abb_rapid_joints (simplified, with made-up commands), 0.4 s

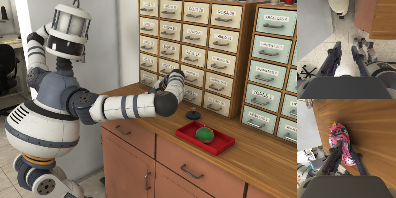R joints 133 60 76 101 -43 -63 32, 436 -145 893, 2 71 -71, -2 -70 -71, 24. L joints 170 61 75 104 -54 -115 48, 320 300 1030, 0 0 -100, 0 -100 0, 30. Torso joints 370. Camera -454 -1087 1462, 62 67 -40, 73 -68 0
T_ROB_R: MoveAbsJ [133.4,60.1,75.8,100.9,-43.2,-63.0,32.5], v10, fine, tool0;
T_ROB_R: g_MoveTo 23.6;
T_ROB_L: MoveAbsJ [169.7,60.5,74.7,104.3,-54.1,-115.5,48.4], v10, fine, tool0;
T_ROB_L: g_MoveTo 29.8;
Set_torso [369.7];

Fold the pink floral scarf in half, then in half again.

T_ROB_R: MoveAbsJ [146.5,59.2,69.9,110.6,-53.7,-62.1,63.3], v150, fine, tool0;
T_ROB_R: g_MoveTo 18.7;
